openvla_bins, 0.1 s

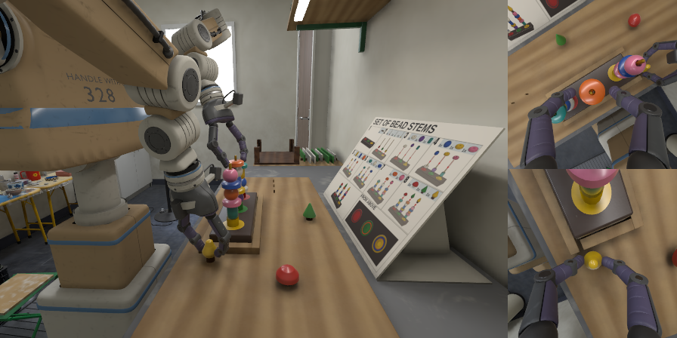R -88 152 455, 14 88 46, 88 10 -46, 24, tips 0 -20 146, 0 21 146. L -48 -25 585, 35 94 3, -55 23 -81, 51, tips 0 34 146, 0 -34 146. Base. Camera 300, -2 -97 -25

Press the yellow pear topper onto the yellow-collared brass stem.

128 128 128 128 128 128 15 128 130 127 128 125 126 136 122 127 127 130 128 106 128 128 128 128 128 128 128 128 128
